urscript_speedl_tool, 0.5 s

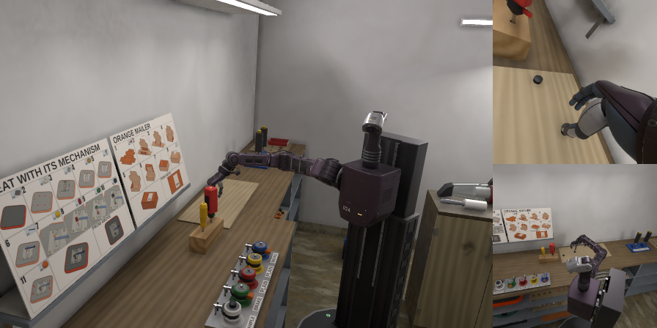R -121 733 1688, 1 100 -1, -91 0 -42, 33, tips 13 16 104, 20 62 106, 5 62 105, -8 34 56, -18 33 50. Base. Camera 817, 1 32 95, 100 -4 0

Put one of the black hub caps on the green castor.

speedl(in_tool([-0.056, 0.004, 0.037, 0.00, 0.00, 0.00]), a=5)
rq_move(150)
set_thumb([0.000, 0.000, 0.000])
set_index([0.000, 0.000, 0.000])
set_middle([0.000, 0.000, 0.000])
set_ring([0.000, 0.000, 0.000])
set_little([0.000, 0.000, 0.000])
set_base([0.000, 0.000, 0.000])
